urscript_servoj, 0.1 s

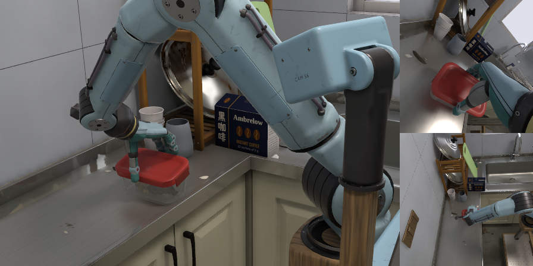R joints -49 32 -46 117 -34 53 120, 723 -109 79, -3 -21 -98, 0 -98 21, 94, tips 15 -10 124, 21 98 125, 4 99 125, -13 99 122, -27 92 108. Torso joints 495. Camera -47 798 582, 54 -77 -34, -83 -56 -3
servoj([-0.8525, 0.5529, -0.7981, 2.0388, -0.5933, 0.9283, 2.0904])
rq_move(6)
set_thumb([0.015, -0.010, 0.124])
set_index([0.021, 0.098, 0.125])
set_middle([0.004, 0.099, 0.125])
set_ring([-0.013, 0.099, 0.122])
set_little([-0.027, 0.092, 0.108])
set_torso([0.495])

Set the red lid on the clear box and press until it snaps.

servoj([-0.7709, 0.5013, -0.7577, 2.0463, -0.5261, 0.8721, 2.0014])
rq_move(46)
set_thumb([0.015, 0.019, 0.128])
set_index([0.021, 0.081, 0.127])
set_middle([0.004, 0.088, 0.125])
set_ring([-0.012, 0.097, 0.122])
